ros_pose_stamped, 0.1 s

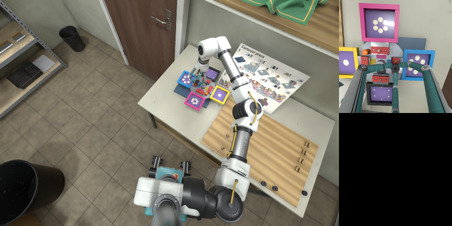R 715 -91 104, 0 0 -100, 76 66 0, 22, tips 0 -17 199, 15 8 199, -16 9 199. Base. Camera 137 3 959, 35 6 -93, 16 -99 0
pose: {position: {x: 0.7149, y: -0.0909, z: 0.1039}, orientation: {x: -0.415, y: -0.910, z: 0.002, w: 0.001}}
gripper: {position: 0.0216}
thumb: {thumb_x: 0.0000, thumb_y: -0.0170, thumb_z: 0.1989}
index: {index_x: 0.0146, index_y: 0.0082, index_z: 0.1985}
middle: {middle_x: -0.0156, middle_y: 0.0088, middle_z: 0.1989}
base: {forward: 0.0000, left: 0.0000, turn_left: 0.000}

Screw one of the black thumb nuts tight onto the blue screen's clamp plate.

pose: {position: {x: 0.7145, y: -0.0911, z: 0.1051}, orientation: {x: -0.407, y: -0.913, z: 0.002, w: 0.001}}
gripper: {position: 0.0068}
thumb: {thumb_x: 0.0000, thumb_y: -0.0115, thumb_z: 0.1975}
index: {index_x: 0.0082, index_y: 0.0056, index_z: 0.1966}
middle: {middle_x: -0.0097, middle_y: 0.0043, middle_z: 0.1968}
